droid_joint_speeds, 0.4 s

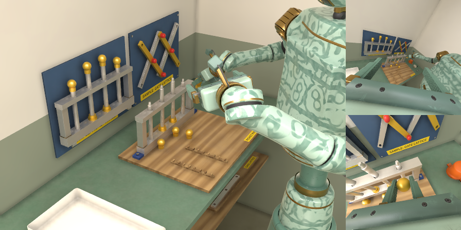R joints -44 43 28 123 26 -77 -88, 269 -586 242, 44 -60 -67, -81 -59 0, 31. L joints 69 48 -38 80 -71 98 -76, 483 203 620, -4 -98 -19, -98 0 20, 110. Torso joints 528. Base. Camera 806 1083 1057, -21 -84 -49, -97 25 0

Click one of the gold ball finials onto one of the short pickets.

[0.16, 0.43, 0.14, -0.38, 0.42, 0.17, -0.22, 0.80, 0.00, 0.00, 0.00, 0.00, 0.00, 0.00, 0.00, 0.00, 0.000, 0.000, 0.000, 0.000]
